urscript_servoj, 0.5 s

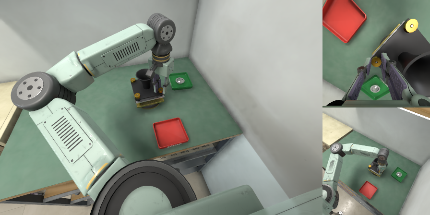R joints -39 98 74 112 76 101 151, 644 -132 118, 0 0 -100, 72 69 0, 25. Torso joints 604. Base. Head -15 52. Camera 229 -20 527, 60 -16 -79, -26 -96 0
servoj([-0.6872, 1.7184, 1.2939, 1.9547, 1.3239, 1.7675, 2.6397])
rq_move(202)
set_torso([0.604])
set_base([0.000, 0.000, 0.0000])
set_head([-0.2661, 0.9054])

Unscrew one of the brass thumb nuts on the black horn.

servoj([-0.7232, 1.8589, 1.3845, 1.9580, 1.2338, 1.6245, 1.7953])
rq_move(223)
